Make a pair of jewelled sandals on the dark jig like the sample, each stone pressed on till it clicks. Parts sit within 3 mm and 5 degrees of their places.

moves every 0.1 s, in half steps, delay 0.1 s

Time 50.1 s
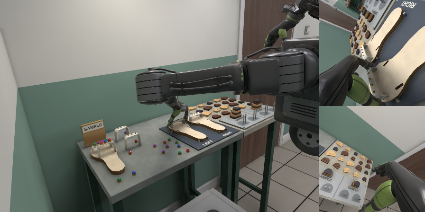C518 R645520507501600500455500589096t515488623i521606624m504606625r487607622l472604602e724505480 L518595485477592531420500440088t515505625i523404627m506400625r490460565l479461559e497529386

L488458495i500497498m500503500e497480490
L474446489501498502500i500496498e496476484
L445452482506496506500i500496498e495482469
L419468475506494508500t500499500i500492498m500501500
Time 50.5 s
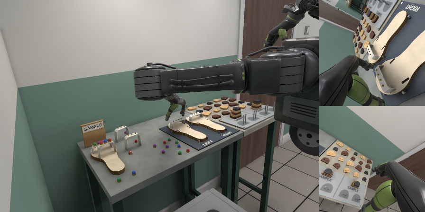C518 R645520508501600500455500589096t515488623i521606624m504606625r487607622l472604602e724505480 L511585483475591532421500439084t515503625i523405627m506403625r490460566l479461559e496525382

L404484469506494508500t500492501i500496499m500504500r500499498l500499499
L401494467508494507500t500500499i501497498m500501500r500499500l500499500
L400498469509494509500t500502499m500499500
L400500469509492509500t500504499i500502499r500500501l500500501
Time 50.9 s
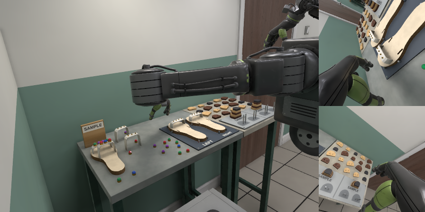C518 R645520507501600500455500589096t515488623i521606624m504606625r487607622l472604602e724505480 L489583476468588536424499435083t515501624i524402626m506405625r490459566l479460559e496527373

L402500468509492509500i500502500e500500475
L399498467509494509500i500502500
L401496471509494509500
L403498470509492509500
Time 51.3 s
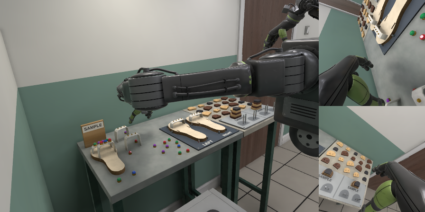C518 R645520507501600500455500589096t515488623i521606624m504606625r487607622l472604602e724505480 L466583469461583540427499431084t515503624i524404625m506403625r490460566l478461560e496528369

L418502473508494507500
L437504479506496506500
L464510487503498505500
L484514495502498504500
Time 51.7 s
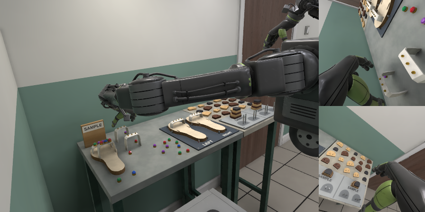C518 R645520507501600500455500589096t515488623i521606624m504606625r487607622l472604602e724505480 L452585465456579542430499429084t515503624i524404625m506403625r490460566l478461560e496531369

L497508499
hold
hold
hold
L502498499
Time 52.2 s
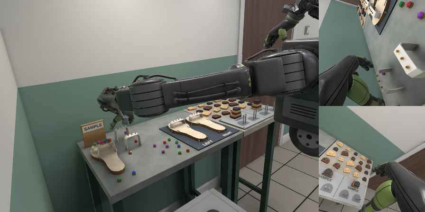C518 R645520507501600500455500589096t515488623i521606624m504606625r487607622l472604602e724505480 L451586464456579542430499428084t515503624i524404625m506403625r490460566l478461560e496532370

hold
L502506499
L502516499
L502532499
L502542499
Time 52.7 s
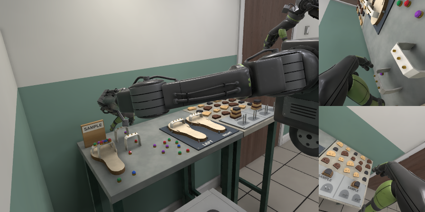C518 R645520507501600500455500589096t515488623i521606624m504606625r487607622l472604602e724505480 L451591464456579542430499428084t515503624i524404625m506403625r490460566l478461560e496533371

L502534499
L502520499t500494500i500505500m500505500e500504509
L504510498
L502502499t500494500i500505500m500505500
